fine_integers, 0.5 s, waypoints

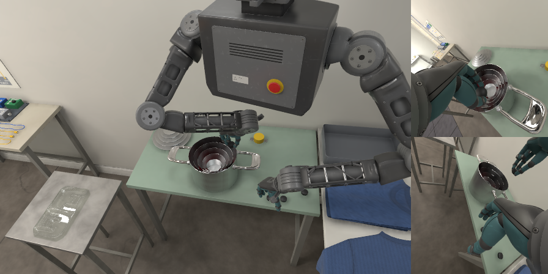R -143 -94 214, -7 -15 -99, 46 87 -17, 79, tips 15 0 124, 21 93 125, 4 94 126, -12 94 122. L 19 141 289, 0 -1 -100, -25 -97 1, 23, tips 15 -28 124, 23 -65 125, 6 -66 125, -10 -43 56. Base. Camera -708 -233 1171, 58 40 -71, 47 -87 -11
-14255,-9372,21444,-7464,-30037,2550,7894,1501,-25,12433,2061,9334,12550,437,9404,12560,-1247,9429,12200,1932,14064,28937,31015,-3982,-48,2341,1473,-2751,12376,2341,-6546,12476,555,-6637,12462,-998,-4290,5583,0,0,0

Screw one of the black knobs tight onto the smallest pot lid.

-14155,-9465,21428,-7469,-30048,2570,7856,1505,-17,12435,2061,9306,12544,432,9423,12560,-1243,9449,12199,2024,13984,28941,31005,-3982,-35,888,1635,-5059,11635,2164,-5304,12092,545,-5493,12006,-994,-4210,5628,-1673,6067,6
